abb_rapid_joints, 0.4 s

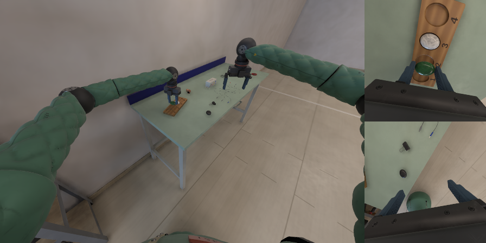R joints 91 51 -82 94 -89 98 -137, 836 -333 216, 0 0 -100, 0 -100 0, 110. L joints 83 24 -87 77 83 -88 26, 920 52 58, 0 0 -100, -45 -90 0, 49. Torso joints 600. Camera 149 -4 565, 74 -1 -68, -2 -100 0
T_ROB_R: MoveAbsJ [90.8,51.2,-82.0,94.2,-89.3,98.2,-137.0], vmax, fine, tool0;
T_ROB_R: g_MoveTo 110.0;
T_ROB_L: MoveAbsJ [83.2,24.0,-86.9,76.7,83.4,-88.4,26.2], vmax, fine, tool0;
T_ROB_L: g_MoveTo 49.0;
Set_torso [599.9];

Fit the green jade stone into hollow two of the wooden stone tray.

T_ROB_L: MoveAbsJ [82.0,23.5,-87.1,75.6,82.6,-87.4,25.6], vmax, fine, tool0;
T_ROB_L: g_MoveTo 46.1;
